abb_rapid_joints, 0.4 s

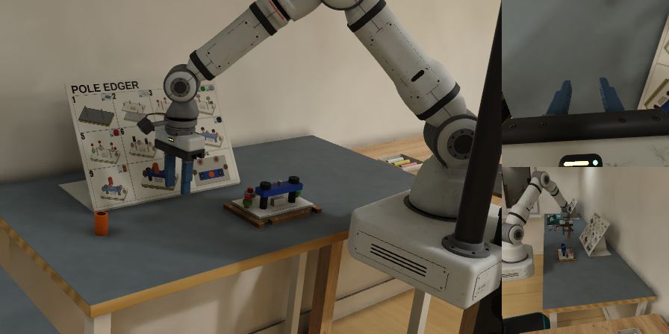R joints -44 39 94 0 47 133, 472 401 98, 0 -1 -100, 100 2 0, 41. Torso joints 510. Base. Camera -563 1262 614, 65 -68 -33, -70 -71 8
MoveAbsJ [-44.3,39.0,94.3,-0.4,47.1,133.2], vmax, fine, tool0;
g_MoveTo 41.2;
Set_torso [509.8];
Set_base [0.0,0.0,0.0];

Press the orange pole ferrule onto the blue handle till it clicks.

MoveAbsJ [-48.0,51.2,71.6,-0.2,57.4,134.9], vmax, fine, tool0;
Set_base [0.2,0.0,0.0];
